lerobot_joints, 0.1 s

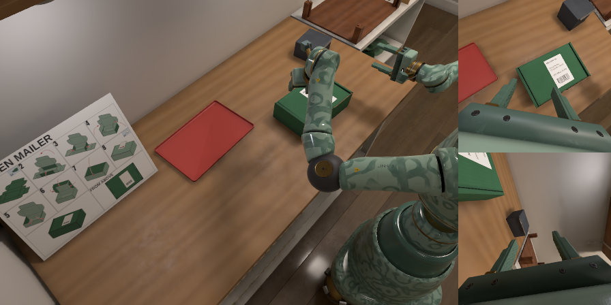R joints 32 53 -65 132 -11 -87 22, 479 -222 178, 99 -5 -13, 13 0 99, 70. L joints 67 33 -53 99 93 -99 41, 561 119 207, 37 -34 -86, -68 -73 -1, 70. Torso joints 382. Base. Camera 156 873 989, 41 -42 -81, -72 -70 0
{"right_j1.pos": 31.8, "right_j2.pos": 53.2, "right_j3.pos": -65.3, "right_j4.pos": 132.1, "right_j5.pos": -11.1, "right_j6.pos": -87.4, "right_j7.pos": 22.1, "right_grip.pos": 63, "left_j1.pos": 66.7, "left_j2.pos": 32.9, "left_j3.pos": -53.0, "left_j4.pos": 98.9, "left_j5.pos": 93.0, "left_j6.pos": -99.5, "left_j7.pos": 40.6, "left_grip.pos": 64, "t1.pos": 382.4, "forward.pos": 0.0, "left.pos": 0.0, "turn_left.pos": 0.0}

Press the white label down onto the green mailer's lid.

{"done": true}
